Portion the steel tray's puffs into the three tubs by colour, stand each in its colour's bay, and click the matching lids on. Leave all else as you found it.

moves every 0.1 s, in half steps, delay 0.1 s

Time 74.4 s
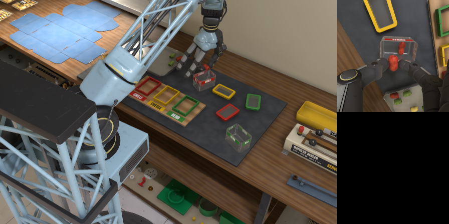C545 R538752577498600499413498451017t500480676i530614666m500520678r470617663e522608492

R503510499
R499504502500500500500
hold
hold
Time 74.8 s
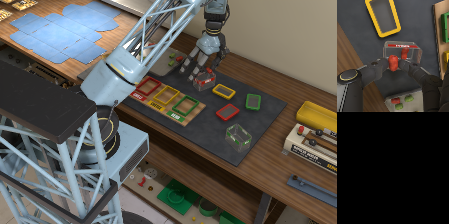C545 R540755576498600499413498450017t500480676i530614666m500520678r470617663e523610492

Ri500505496
Rt500501500i500502499m500499500
Rt500499500i500501500m500501500
hold
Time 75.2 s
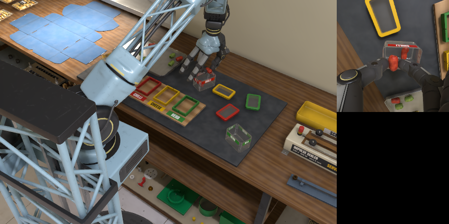C545 R540755576498600499413498450017t500480676i530616665m500520678r470617663e523610492

Rt500498500i500499501m500501500
Rm500501500
Rt500497500m500503500
Rt500495500i500505496m500504500r500504497
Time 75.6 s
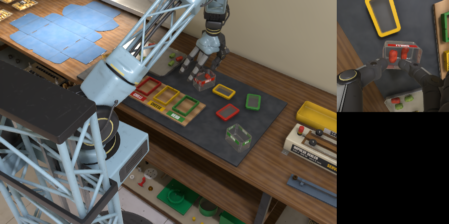C545 R540755576498600499413498450020t500478676i530615666m500521678r470617663e523610492

Ri500507494r500506496
Ri500507494r500506495
R498496499i500506495r500504496
R491484504i500504496r500503498
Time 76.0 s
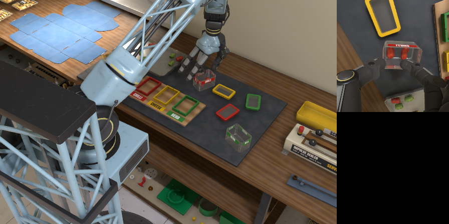C545 R540755576498600499413498450028t500474676i530620661m500525678r470622660e523610492

R480472512i500503497
R457472525500504500500
R437478537500508500500
R416488551500510500500
